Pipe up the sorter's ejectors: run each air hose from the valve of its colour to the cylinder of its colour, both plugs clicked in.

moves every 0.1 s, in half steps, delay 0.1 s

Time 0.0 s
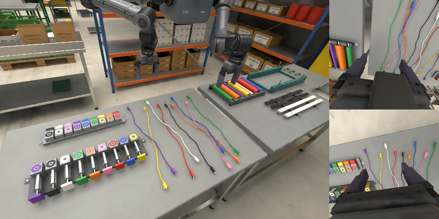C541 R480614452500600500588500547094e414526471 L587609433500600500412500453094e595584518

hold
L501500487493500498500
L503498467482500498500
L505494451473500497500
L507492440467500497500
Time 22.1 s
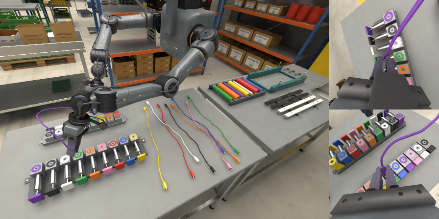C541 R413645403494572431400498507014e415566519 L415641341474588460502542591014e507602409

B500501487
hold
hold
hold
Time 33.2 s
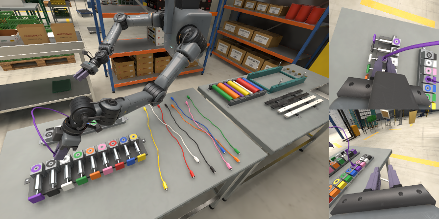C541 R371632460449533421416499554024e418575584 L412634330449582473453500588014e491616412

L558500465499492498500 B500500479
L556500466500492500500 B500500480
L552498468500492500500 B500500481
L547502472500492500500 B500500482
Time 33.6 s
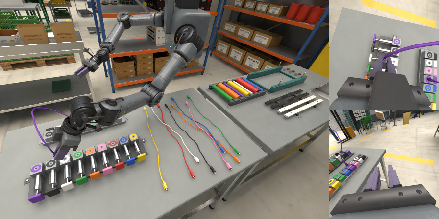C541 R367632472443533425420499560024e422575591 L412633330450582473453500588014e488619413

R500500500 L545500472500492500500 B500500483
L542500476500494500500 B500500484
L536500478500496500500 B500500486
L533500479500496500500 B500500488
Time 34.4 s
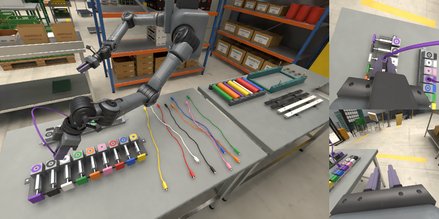C541 R364632486437533430425499566024e429575600 L411634330449582473453500588014e483621415

L507498495
hold
L500500500
hold
hold
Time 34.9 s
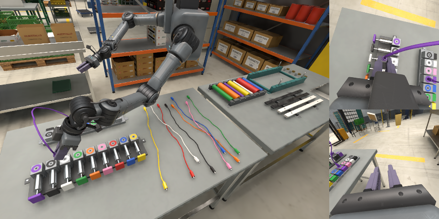C541 R364632487437533430426499567024e430575601 L412633330449582473453500588014e483621415

L498500501
L483500500501500502500
L462498501503498503500
L439498502506494504500
L420500502503490503500
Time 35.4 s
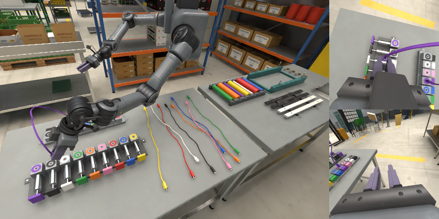C541 R364632487437533430426499567024e430575601 L408633330449582473452499588014e482620414

L412504503501486502500
L415514502499484498500
L430532501497484497500
L448546498495486498500
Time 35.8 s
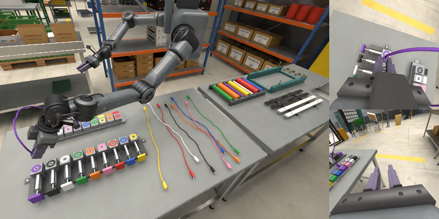C541 R364632487437533430426499567024e430575601 L389635331451582470444497583014e478611409

L474548499
L491536499497498499500
L500522500
hold
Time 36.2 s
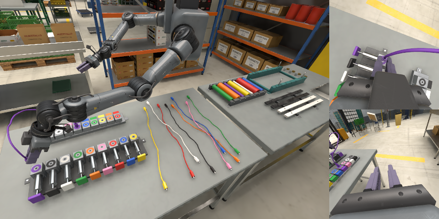C541 R364632487437533430426499567024e430575601 L382644331455582465439500579014e475607408

hold
hold
hold
hold
L500514500
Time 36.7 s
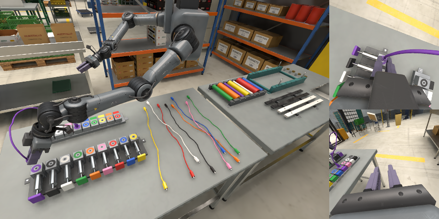C541 R364632487437533430426499567024e430575601 L382645331455582465439500579014e476608408

L500530500
L500530500500498500500
L500520500
L500514500
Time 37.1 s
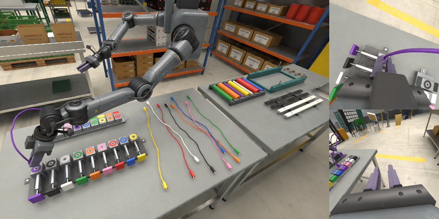C541 R364632487437533430426499567024e430575601 L382650331455582465438500579014e476608408

L500512500
L503514503502500499500
L506518504503500497500
L506518504
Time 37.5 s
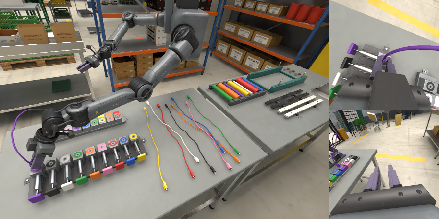C541 R363631487437533430426499567024e430575601 L382653331455582465438500579014e476608409

hold
hold
hold
L509522507
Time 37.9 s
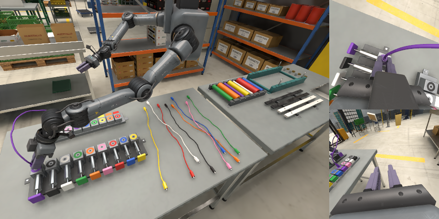C541 R363631487437533430426499567024e430575601 L382653330455582465438500579014e476608409

L512530508504500494500
L515540511505500492500
L518550513507500491500
L520556514507500489500
